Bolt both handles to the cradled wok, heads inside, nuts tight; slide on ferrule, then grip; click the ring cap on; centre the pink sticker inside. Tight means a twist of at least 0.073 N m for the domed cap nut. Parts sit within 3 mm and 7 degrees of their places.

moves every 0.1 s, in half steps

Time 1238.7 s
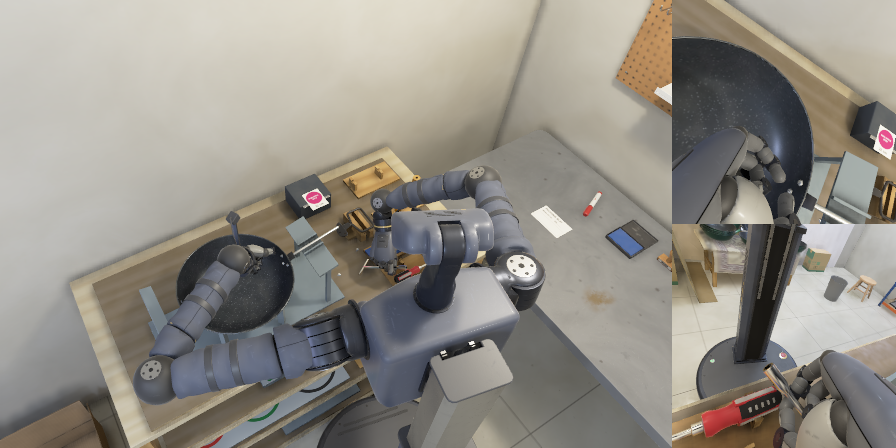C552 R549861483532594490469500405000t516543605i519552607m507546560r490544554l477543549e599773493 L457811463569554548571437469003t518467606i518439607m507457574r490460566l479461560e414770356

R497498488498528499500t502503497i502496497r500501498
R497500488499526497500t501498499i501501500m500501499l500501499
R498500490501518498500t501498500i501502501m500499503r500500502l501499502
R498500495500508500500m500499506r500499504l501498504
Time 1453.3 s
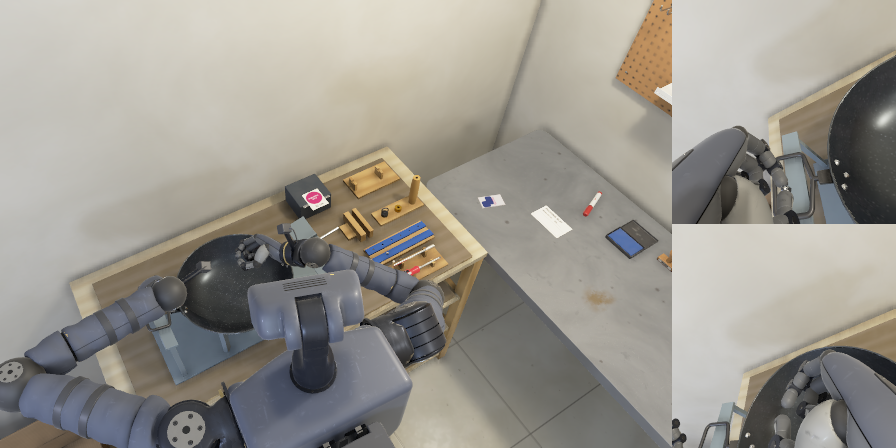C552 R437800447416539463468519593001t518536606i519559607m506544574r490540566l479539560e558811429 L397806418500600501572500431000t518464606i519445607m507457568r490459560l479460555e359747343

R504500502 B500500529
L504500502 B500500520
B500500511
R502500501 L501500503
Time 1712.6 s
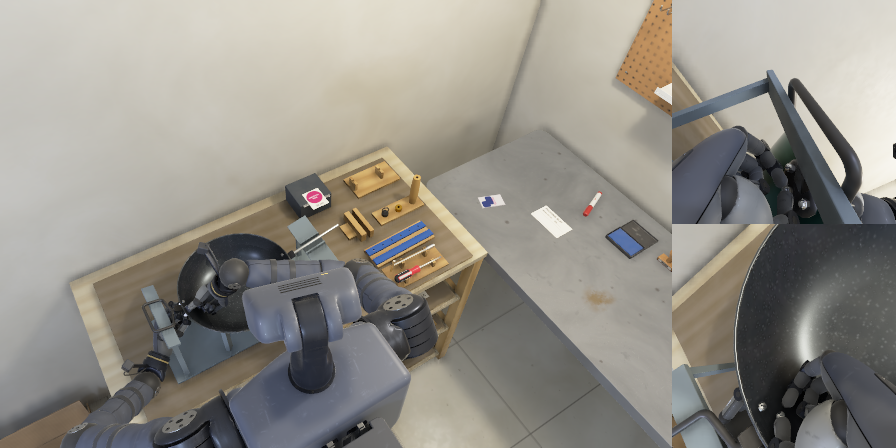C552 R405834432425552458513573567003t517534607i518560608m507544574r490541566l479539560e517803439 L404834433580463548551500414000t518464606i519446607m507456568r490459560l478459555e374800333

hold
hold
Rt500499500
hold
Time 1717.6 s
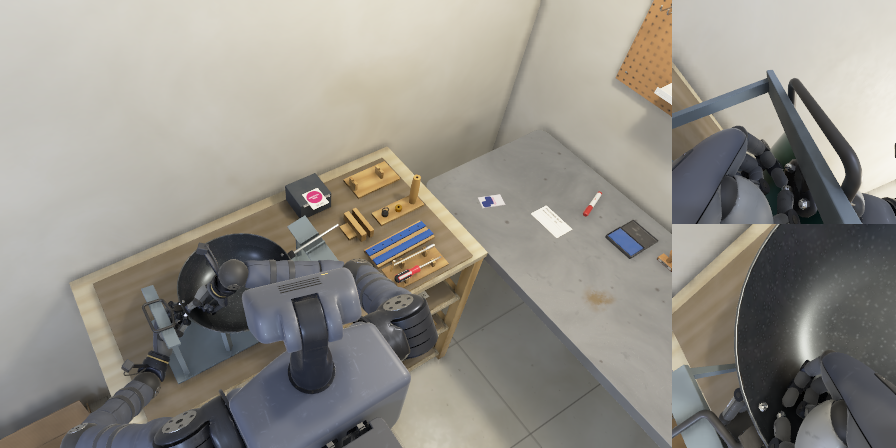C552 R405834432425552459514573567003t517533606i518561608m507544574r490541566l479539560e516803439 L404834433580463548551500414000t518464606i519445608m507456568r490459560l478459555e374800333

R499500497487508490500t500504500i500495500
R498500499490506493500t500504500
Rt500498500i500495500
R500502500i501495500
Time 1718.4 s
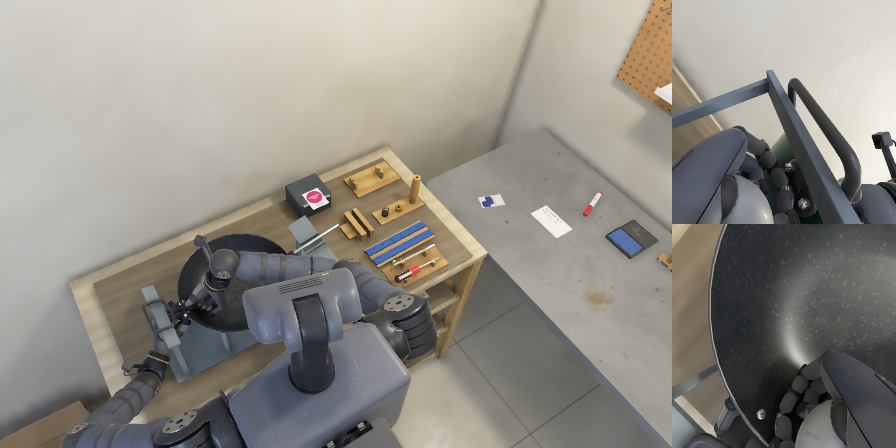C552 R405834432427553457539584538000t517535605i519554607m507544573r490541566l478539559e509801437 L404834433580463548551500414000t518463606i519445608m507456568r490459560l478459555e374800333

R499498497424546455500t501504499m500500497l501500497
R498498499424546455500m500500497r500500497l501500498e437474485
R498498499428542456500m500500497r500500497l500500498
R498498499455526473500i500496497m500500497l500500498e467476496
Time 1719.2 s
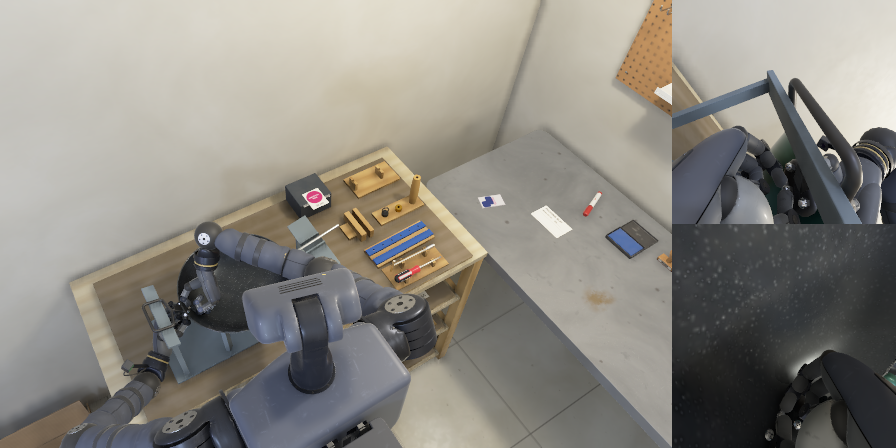C552 R405833431429552452569564467000t517536605i519554607m507544566r490541559l479540553e494795434 L404834433580463548551500414000t518464606i519445608m507456568r490459560l478459555e374800333

R500500500505498502500t501504499i501495498
R502500501528484517500t500501499i500498499m500500501r500499501l500500501
R504500502554466531500t500499500i500501500m500500502l500499501
R504502502568458539500t500497500i500503500
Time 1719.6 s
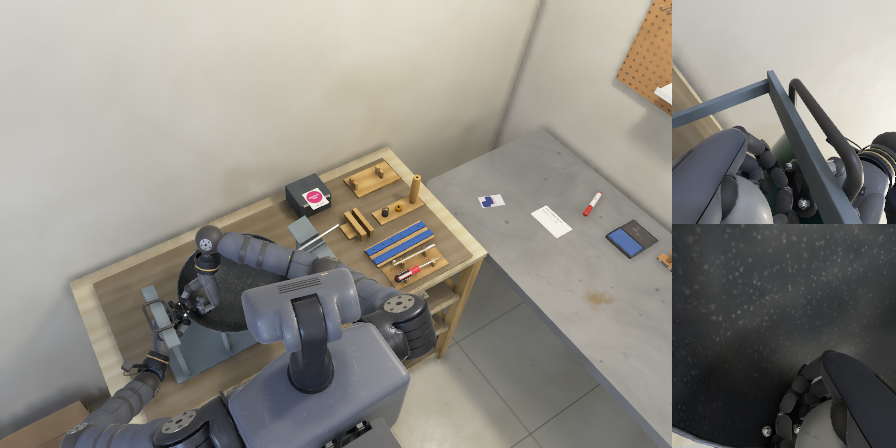C552 R405833431429553454564576490000t517535605i519554608m507544566r490540559l478540553e499797436 L404834433580463548551500414000t517464606i519445607m507456568r490459560l478459555e374800333

R503502503572454544500t500496500i500504500
R504502502576452545500e565514521
R502500501572456544500t500500501i499504500m500500503r500500502l501500502
R501500498548470530500m500500505l501500504
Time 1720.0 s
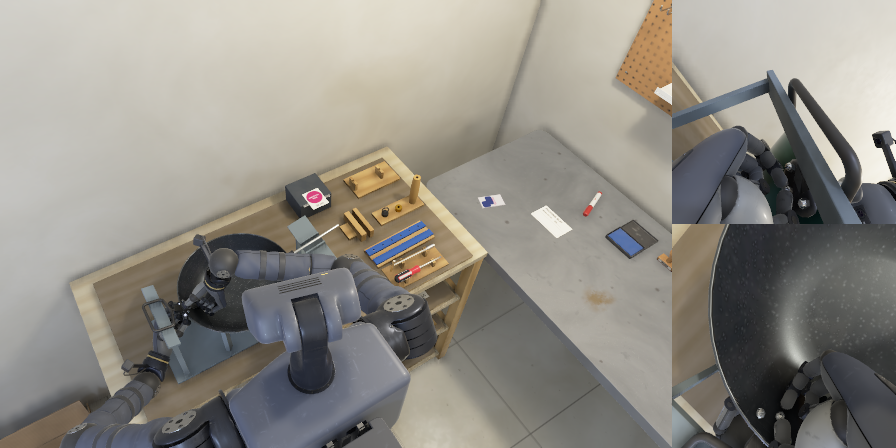C552 R405834432427553458529580552004t517532606i519558608m507544567r490540559l478539554e512800440 L404834433580463548551500414000t517464606i519445607m507456568r490459560l478459555e374800333

R499502497522486514500m500500506r499501504l500499503
Ri500501500m500499503r500500504l500500502
R498502499m499500502r500500504l500500502
Rr500500502
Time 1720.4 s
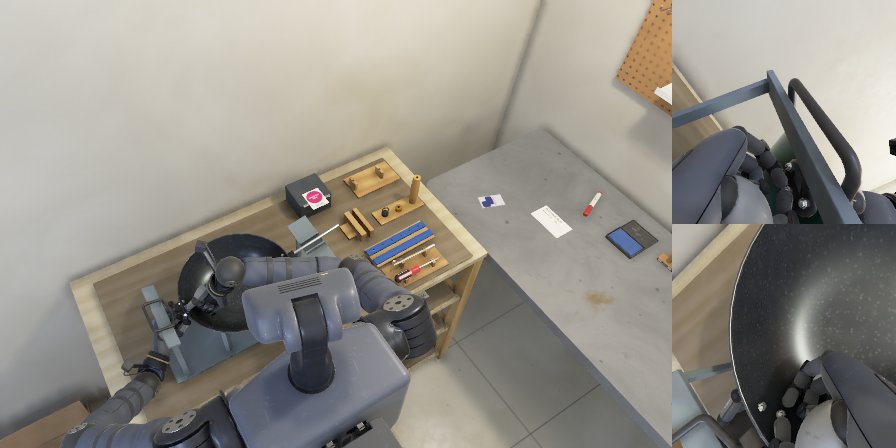C552 R405834432426553459520576561003t517533606i518560608m507543573r490540564l479539557e515801440 L404834433580463548551500414000t517464606i519445607m507456568r490459560l478459555e374800333

Rr500500501l500500502
Rm500500501
Rt501500500
hold
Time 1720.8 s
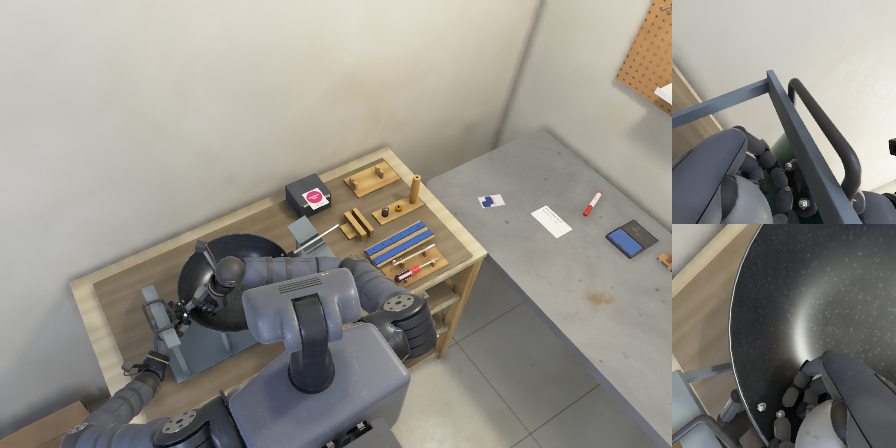C552 R405834432426553459520576561003t518533606i518561608m506543574r490540565l478539559e514801440 L404834433580463548551500414000t517464606i519445607m507456568r490459560l478459555e374800333

hold
hold
Rt500500501
Rt500505501i500495501r500500501
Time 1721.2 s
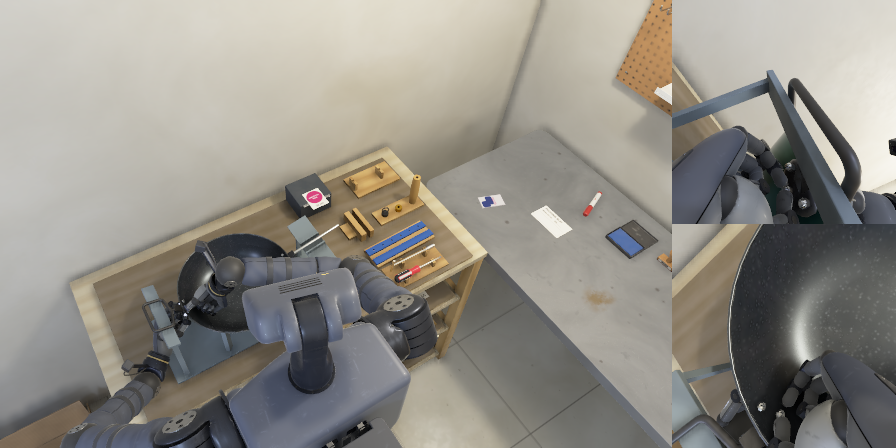C552 R405834432426553459520576561003t518533606i518560608m506543574r490540565l478539559e514801440 L404834433580463548551500414000t517464606i519445607m507456568r490459560l478459555e374800333

hold
Ri501495500
Rt500497500i501494500
Rt500498499i500498499
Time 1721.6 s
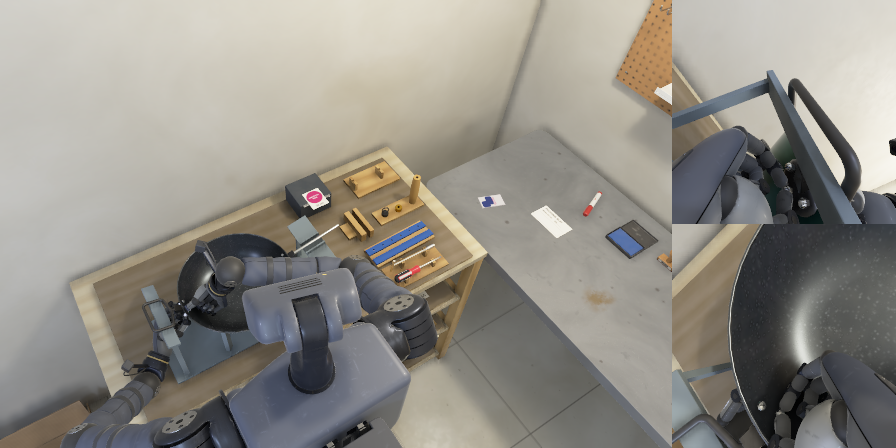C552 R405834432426553459520576561000t518535607i519554609m506543574r490540566l478539559e514801440 L404834433580463548551500414000t517464606i519445607m507456568r490459560l478459555e374800333

Rt500501498i500497498m500500499r500500499l501500499
R498500499488506492500t500503498m500500497r500500497l501500497
R498498499459526475500t500504499i500497499
R498498499434542461500m500500497r500500497l500500497e443484490
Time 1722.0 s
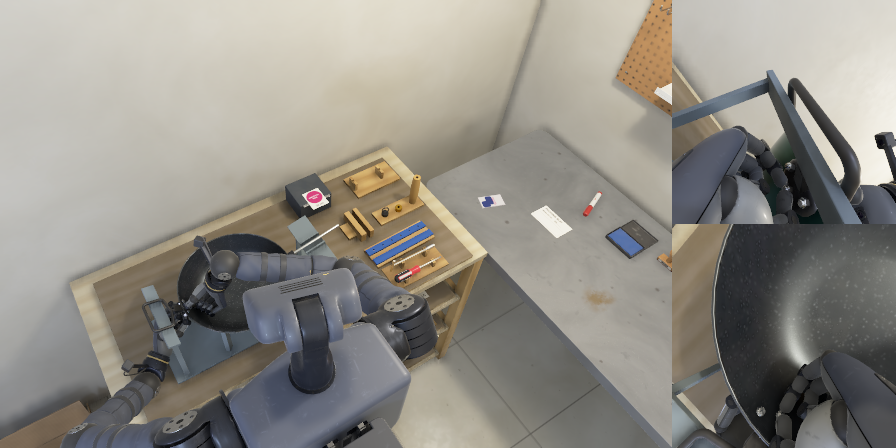C552 R405834431427553458537583541000t517536605i519553608m506543571r490540563l479539557e511800439 L404834433580463548551500414000t517464606i519445607m507456568r490459560l478459555e374800333

R498498499426546456500t501504499m500500497r500500497
R498498499424546455500t502503499m500500497l500501498
R498498499422548454500r500501498
R499498497435540460500m500501499l500501499
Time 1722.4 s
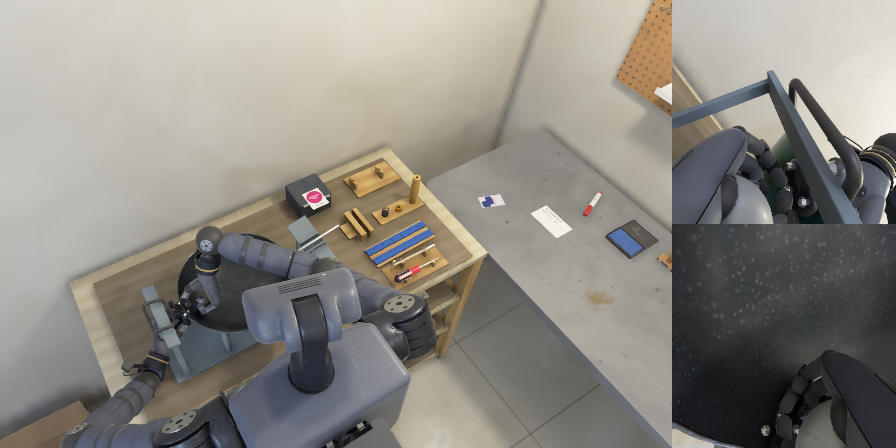C552 R405833431429552453567571477000t517536606i519553608m506543568r491541560l479540555e498796435 L404834433580463548551500414000t517464606i519445607m507456568r490459560l478459555e374800333

R499500497464522477500
hold
hold
R502502501528484517500
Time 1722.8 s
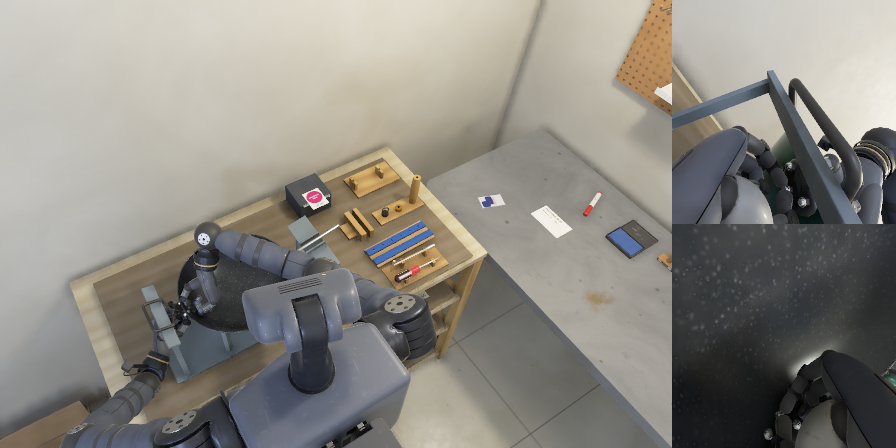C552 R404833431429552452569566469000t517536606i519553608m506544567r490541560l479540554e494795434 L404834433580463548551500414000t517464606i519445607m507456568r490459560l478459555e374800333

R503502503555466534500t500501500i500499500
R503502503569456542500t500499500i500501500e557514524
R503502503574454544500t500498500i500502500
R504500502576454545500t500496500i500503499
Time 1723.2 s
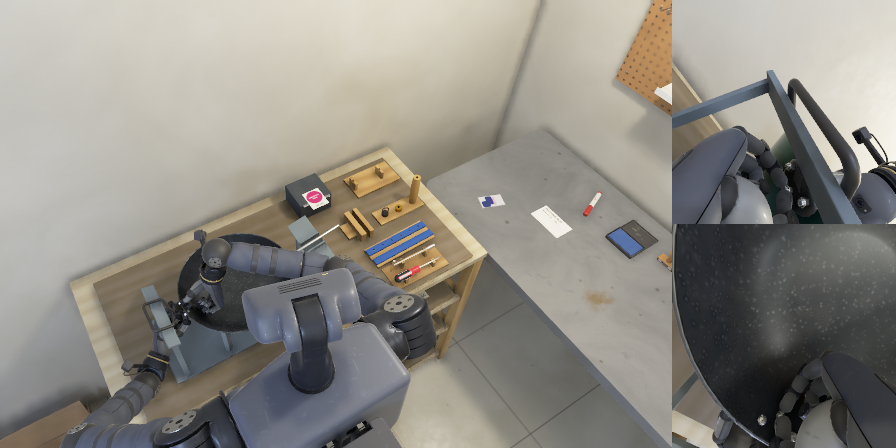C552 R405834432427553457544585530000t517534606i519555608m506544568r490541560l479540554e505798438 L404834433580463548551500414000t517464606i519445607m507456568r490459560l478459555e374800333

R502500501571456543500i499505500m500500501r500500501l500500501
R499500497547470528500t500499500i499505500m500500502r500500502l500499502
R497502497522486514500t500501500m500500502r500500503l500499504
Ri500502500m500500502l501499503
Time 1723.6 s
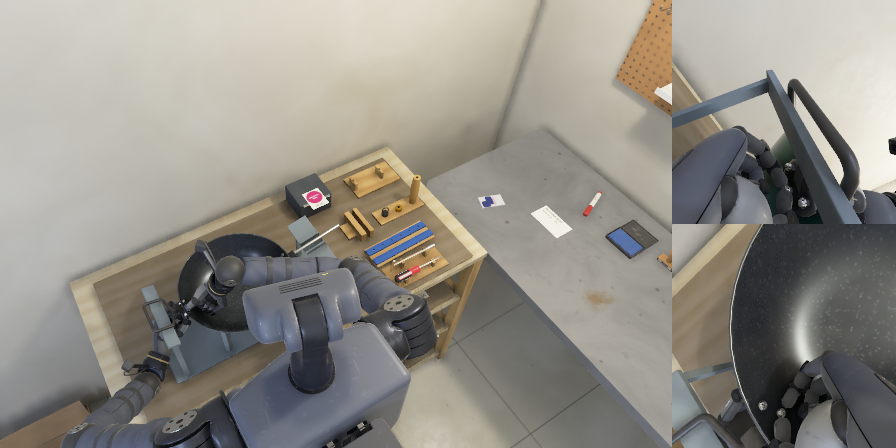C552 R405833432426552459520577561004t517533606i518560607m506544569r491541563l478539557e514801440 L404834433580463548551500414000t517464606i519445607m507456568r490459560l478459555e374800333

R498502499502500501500t500501501m500500502r500500502l500500502
Rm500500502r500500502l500500501
Rm500500502
Rr500499501
Rm500500501
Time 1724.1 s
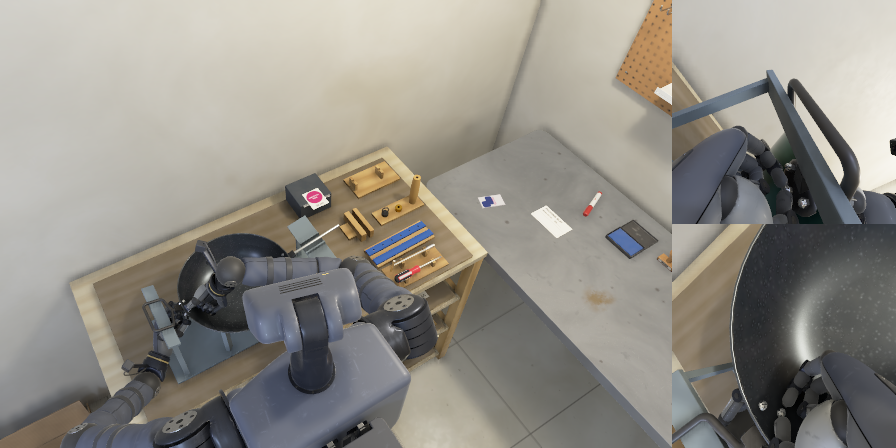C552 R405833432425552459520576562003t517534606i518561608m506544572r491540565l478539559e515801440 L404834433580463548551500414000t517464606i519445607m507456568r490459560l478459555e374800333

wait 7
Rt501499501
hold
hold
hold
R498502499
Rt500499501
hold
hold
hold
R498502499t500504501i500495500m500500502r499500501l501500501
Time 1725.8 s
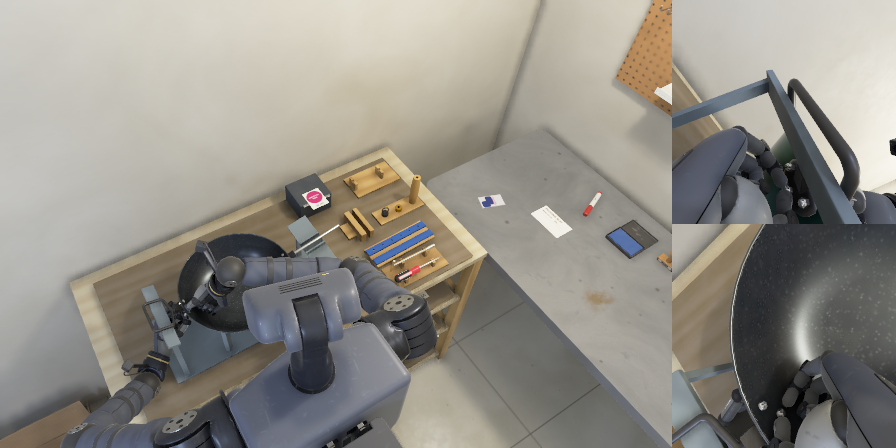C552 R405833432425552459520576561004t518533606i518560608m506544572r491540565l478539559e515801440 L404834433580463548551500414000t517464606i519445607m507456568r490459560l478459555e374800333

R498502499498500499500
Rt500504500i501495500
Ri501495500
R498502499500500500500t500497500i500499500
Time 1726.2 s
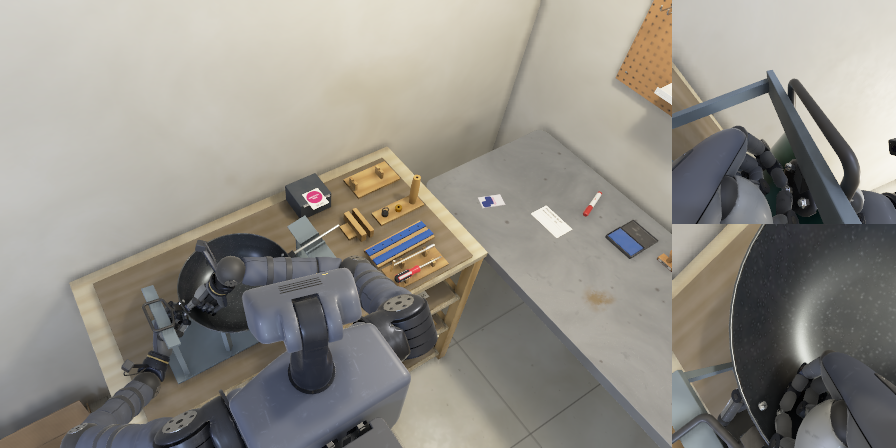C552 R405834432426552458520577561000t517537606i519555608m506544574r490540566l479539560e515801440 L404834433580463548551500414000t517464606i519445607m507456568r490459560l478459555e374800333

R498502499495504498500t500500499i500498498m500500499r500500499l500500499 Lt501498500i500502500
R498500499467520481500t500501498i500498497m500500497r500500497l500500498e472488498
R498500499439538464500t501503499i501497499l500500497
R498498499426546456500m500500497r500500497
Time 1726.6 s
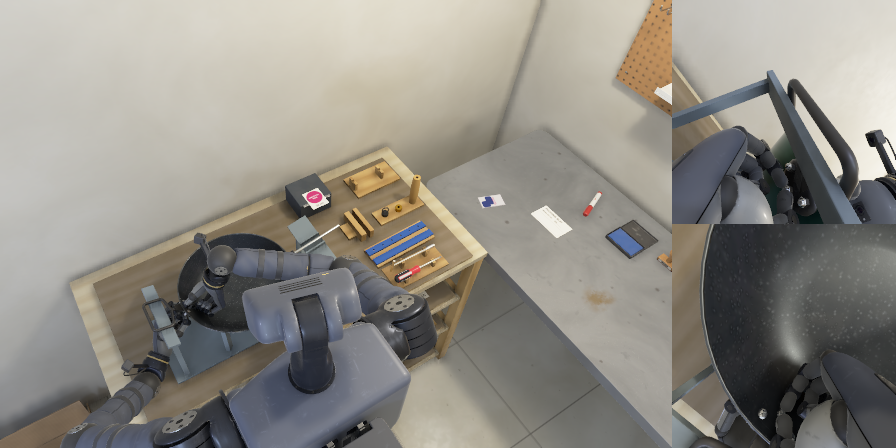C552 R405834432427552457543585531000t517536605i519554607m507544571r490540563l479539557e509799439 L404834433580463548551500414000t518463607i519445608m507456568r490459560l478459555e374800333

R499498497422546454500m500500497r500500497l501500498
R499498497422546454500m500500497r500501498l501501498
R499498497428544456500i500498499m500500497r500501498
R499498497456528471500t501504498l500501498
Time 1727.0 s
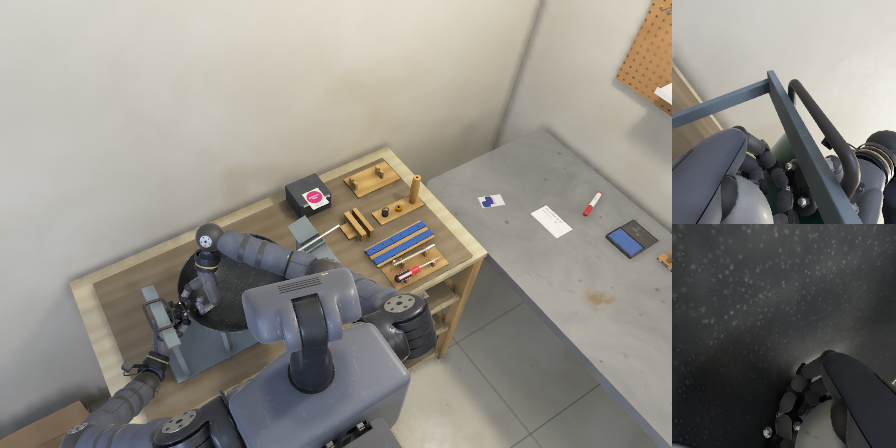C552 R404833431429551452568567469000t517536606i519554607m507544568r490541561l479540555e496796434 L404834433580463548551500414000t518463607i519445608m507456568r490459560l478459555e374800333

R499500497
R499502497496502498500
hold
Rt501503499r500501499
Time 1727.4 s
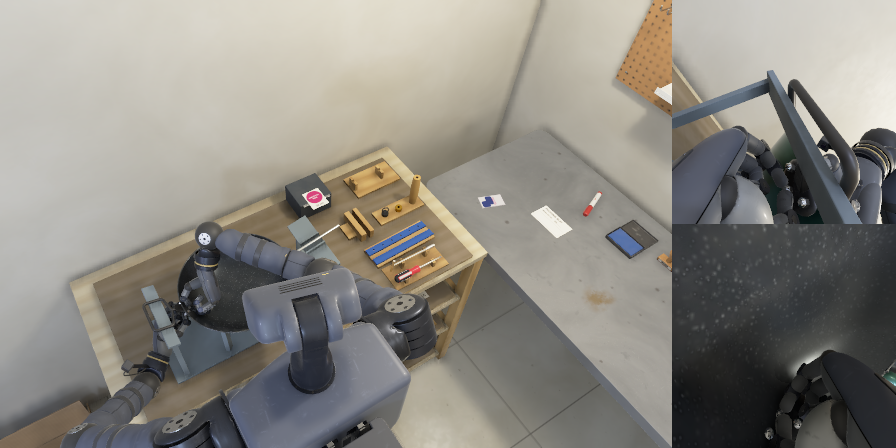C552 R404833431429551452569564466000t517536606i519554607m507544567r490541560l478541554e494795434 L404834433580463548551500414000t518463607i519445608m507456568r490459560l478459555e374800333

R500502500505496502500t501502499
R502502501528482517500t500501500i500499500r500501500e523504513
R502502501553468533500t500499500i500501500r500499501
R504502502569458542500t500498500i500502500
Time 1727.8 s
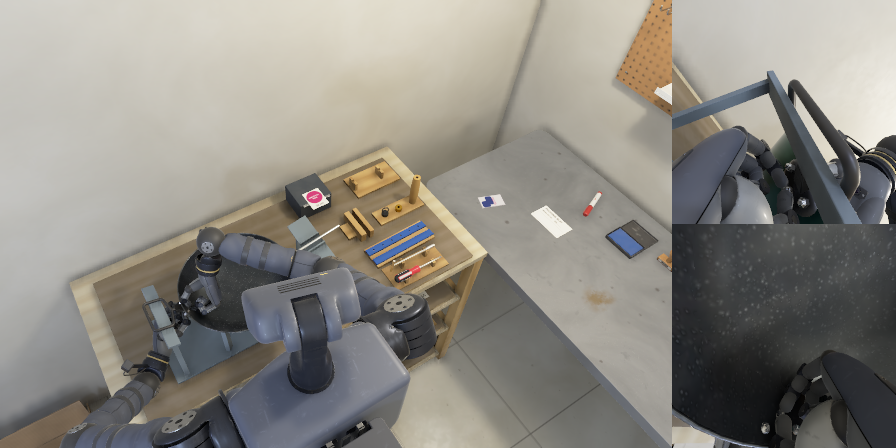C552 R405833431428552454560580497000t517535606i519554607m507544567r490541560l478541554e499797436 L404834433580463548551500414000t518464607i519445608m507456568r490459560l478459555e374800333

R504502502574454544500t500496501i500504500
R501500503574454544500t500497500i499505500m500500501l500500501
R501500503571456543500t500499500m500500504r500500502l500500502e560512518
R501500498549470528500t500501500r500500503l500500503
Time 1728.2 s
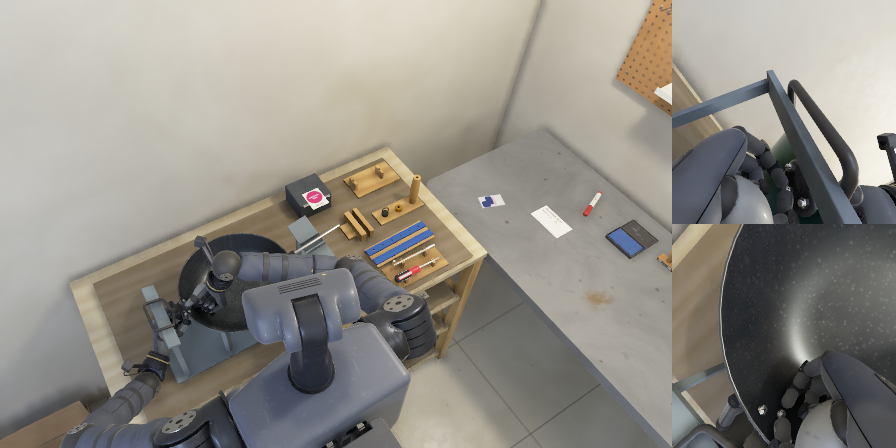C552 R405834432426552458524579556004t517533606i518559607m507544570r490540561l478540555e512800440 L404834433580463548551500414000t518463607i519445608m507456568r490459560l478459555e374800333

R499502497522486514500i500501500m500500504r500500502l500500502 Lt501497499
R496502498506496505500r500500502l500500502
Rr500500502
Ri499501501
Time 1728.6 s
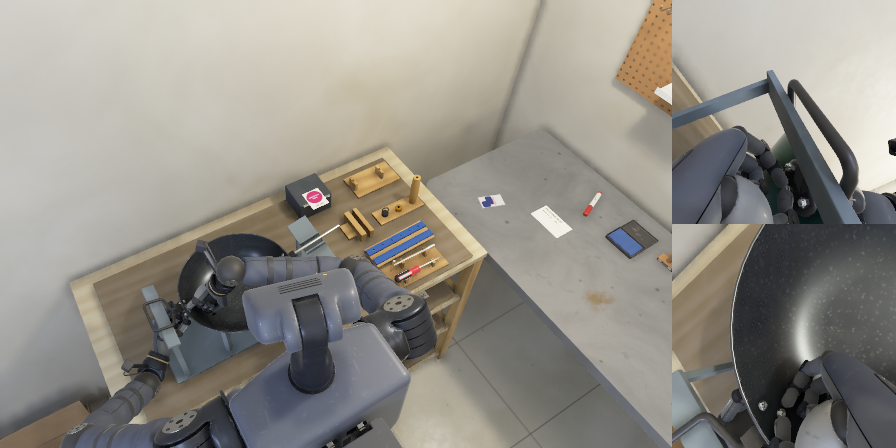C552 R405834432426552458519577561003t517534606i519560607m507544572r490540564l478540558e515801440 L404834433580463548551500414000t518463607i519445608m507456568r490459560l478459555e374800333

Rl501499501
Rt500499501
Ri500502501
hold
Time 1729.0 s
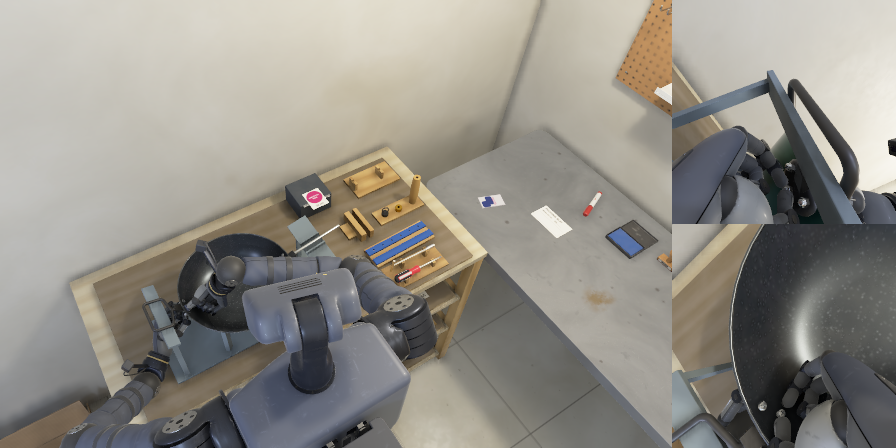C552 R405834432426552458519577561003t518534606i518560607m507544572r490540565l479539558e515801440 L404834433580463548551500414000t518463607i519445608m507456568r490459560l478459555e374800333

hold
R498500499
hold
Lt501498499i501503498
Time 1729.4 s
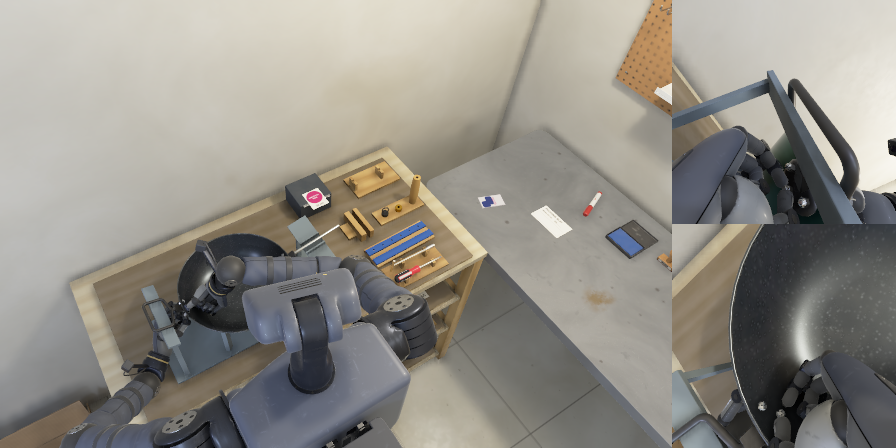C552 R405834432426552458520577561003t518534606i518560607m507544572r490540565l479539558e515801440 L404834433580463548551500414000t518463607i519445608m507456568r490459560l478459555e374800333

Rt500499501i499501501
hold
hold
hold
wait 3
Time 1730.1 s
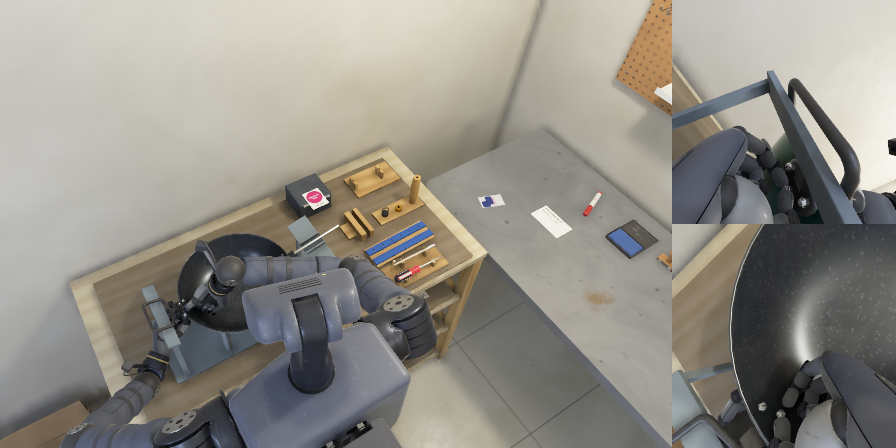C552 R405834432426552458520577561004t517533606i518560608m507544572r490540565l479539558e515801440 L404834433580463548551500414000t518463607i519445608m507456568r490459560l478459555e374800333

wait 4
Rt500505500i500496500m500500502r500500501l500500501
Ri501495500
hold
Rt500497500i500495500
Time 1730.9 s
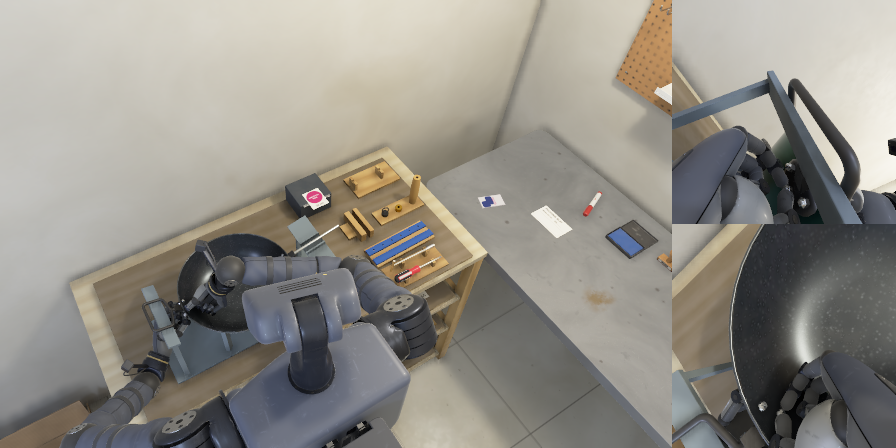C552 R404833432426552458520577561000t517537606i519556608m507544574r490540566l479539559e515801440 L404834433580463548551500414000t518463607i519445608m507456568r490459560l478459555e374800333

R499502502t500497500i500499500
R499502502495504498500t500500499i500498499m500500499
R498500499469520482500t501503498i501499498m500500497r500500497l500500498
R499498497439536464500i501498498
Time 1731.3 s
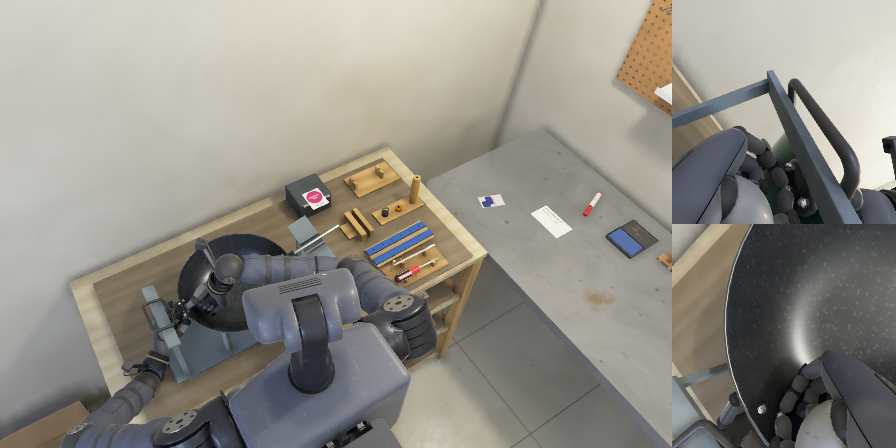C552 R405834432426552458528581551000t517535606i519554607m507544573r490540565l479539559e512801439 L404834433580463548551500414000t518463607i519445608m507456568r490459560l478459555e374800333

R499498497426544456500t501504499i501497499m500500497r500500497l501500497
R499498497425548453500t501503500i500496499m500500497r500500497e437478485
R499496497425548453500m500500497l500501498
R499498497428544456500t501503499m500500497r500501498l500501498
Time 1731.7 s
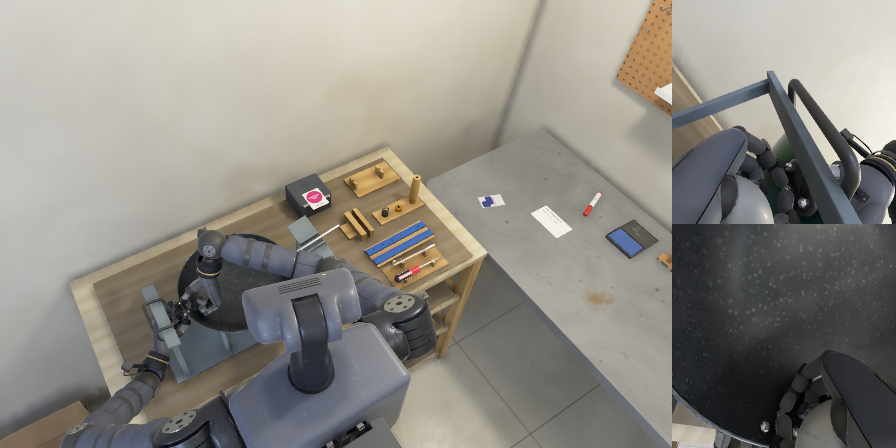C552 R405833431428552454563577489000t517536606i519554608m507544569r490540561l479540556e499797436 L404834433580463548551500414000t518463607i519445608m507456568r490459560l478459555e374800333

R499498497452528474500t501504498i501496497
Ri501495497m500500497r500501498l500501498
hold
Rt501503499i501497498r499501498l500500498
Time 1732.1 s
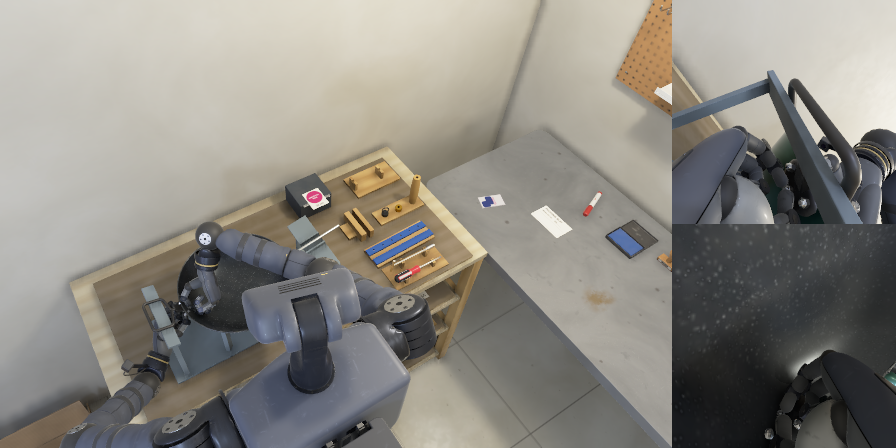C552 R404833431428551452568565466000t517536606i519554607m507544566r490541559l478541553e495795434 L404834433580463548551500414000t518463607i519445608m507456568r490459560l478459555e374800333

Rl500500499
R498502499504496502500i500497499
R499502502528482515500t500501500i500499500r500500501l500500501
R501502503554468531500t500499500i500501500
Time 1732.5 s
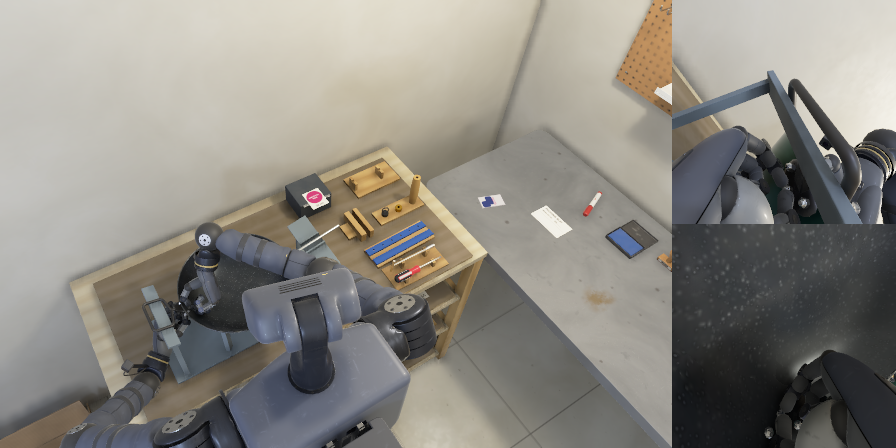C552 R404833431429552453567570476000t517536606i519554608m507544565r490542558l478541553e496796435 L404834433580463548551500414000t518463607i519445608m507456568r490459560l478459555e374800333

R504502502567458541500t500497500i500502500
R504500502572454544500t500496500i499504500r501500500e563514522
R504500502576454545500t500498500i499505500m500500502r501499501l500500501
R502500501572456544500m500499505r500498503l501499503
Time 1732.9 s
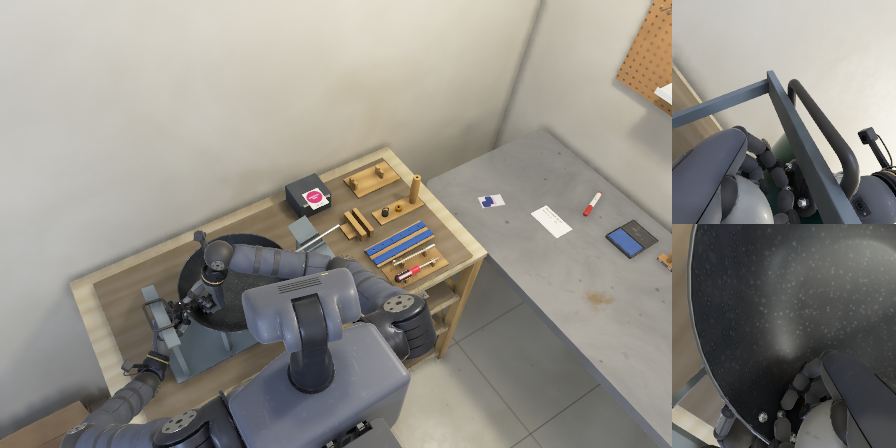C552 R405833432427553457538584538003t517533606i518558608m507544566r491541559l478541554e509799439 L404834433580463548551500414000t518463607i519445608m507456568r490459560l478459555e374800333

R501502498548470530500t500501501m500500506r500499505l501498503
R496502498522486514500i500501500m499500506l501499503
Rm499500502r500500502l500499502
R498502499m500500502r500500502l500500502
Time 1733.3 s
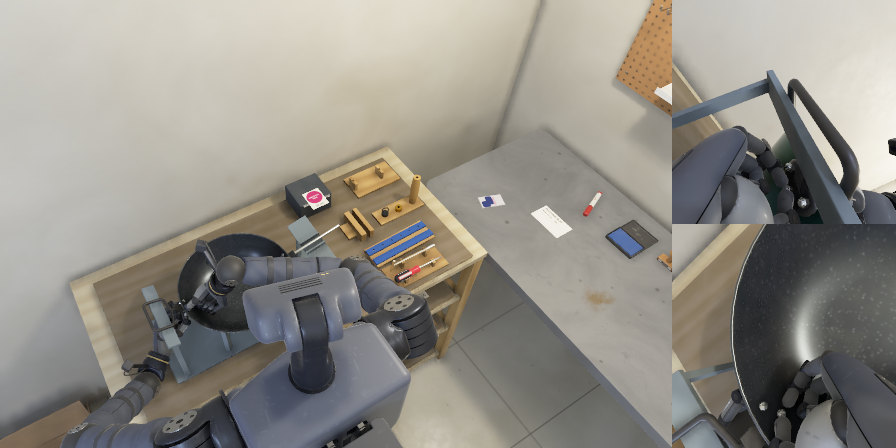C552 R405833432426552458519577561003t517534606i518560607m506543572r491540564l479539557e515801440 L404834433580463548551500414000t518463607i519445608m507456568r490459560l478459555e374800333

hold
hold
Rt500504500i500496500m500500501l500500501
hold
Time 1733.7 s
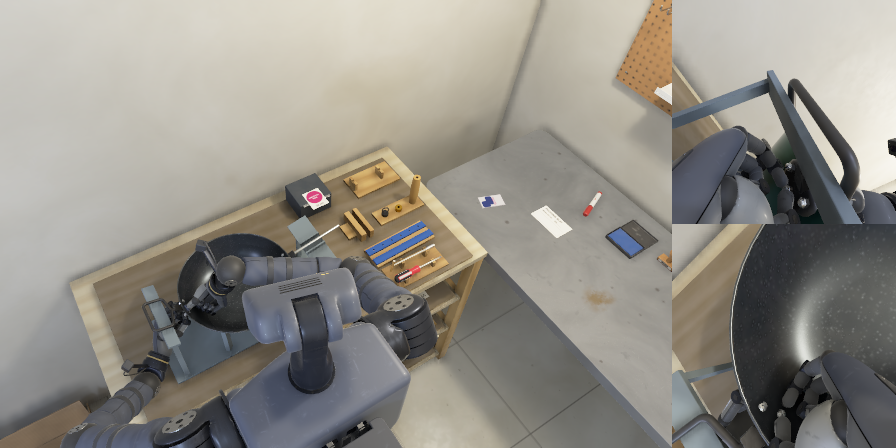C552 R405834432425552458519577561002t517534606i518559607m507543573r491540565l479539559e515801440 L404834433580463548551500414000t518463607i519445608m507456568r490459560l478459555e374800333

R498502499500500500500i500496500
Rt500497500i500496500
Ri500496500
Rt501499500i500501500
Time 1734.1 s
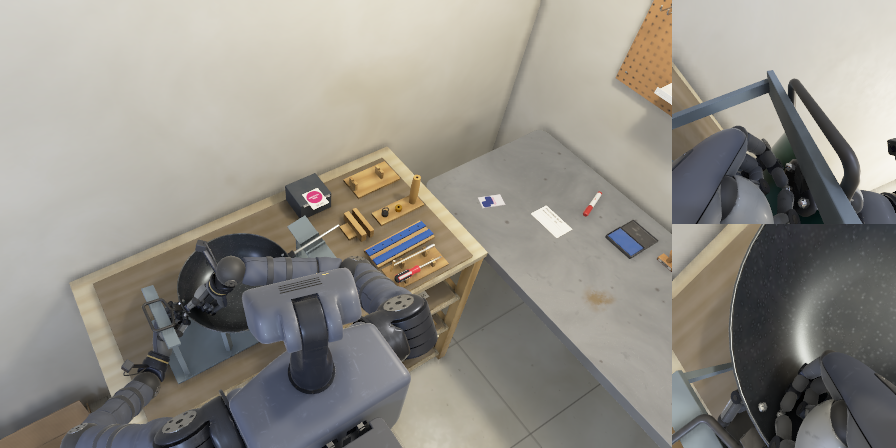C552 R404834432425552458519577561000t517535606i519554607m507543574r491540566l479539559e515801439 L404834433580463548551500414000t518463607i519445608m507456568r490459560l478459555e374800333

Rt501503499i500500499m500500499r499500499l500500499
R499498497495504498500t501504499i500499499m500500497r499500497l500500497
R500498500469520482500i501497499r500500497e472488498
R500498500439536464500m500500497r500500497
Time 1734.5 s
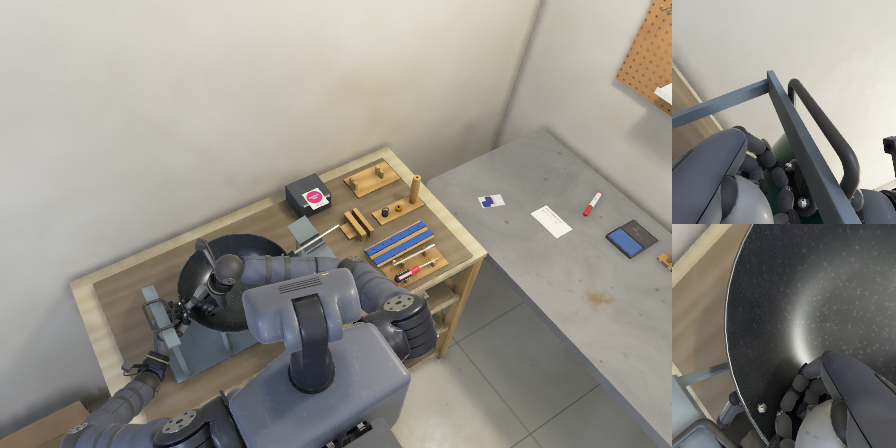C552 R405834432426552458527581552000t517536605i519555607m507543571r490540563l478539557e512801439 L404834433580463548551500414000t518463607i519445608m507456568r490459560l478459555e374800333

R498498499426546456500t500503499m500500497r500501498l501501498
R497498497422548454500t501503499i500497498m500500497r500501498l501501498
R499498497422546454500r500501498
R499498497428542456500m500501499
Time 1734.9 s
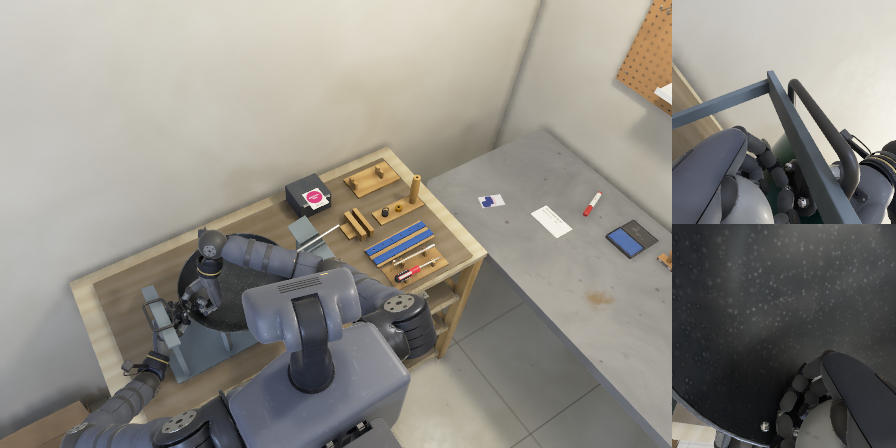C552 R404833431428552454562577489000t517536605i519555607m507543568r490541561l479540555e499797435 L404834433580463548551500414000t518463607i519445608m507456568r490459560l478459555e374800333

R499498497455528473500
R498500499484510491500
hold
R500500500500500500500
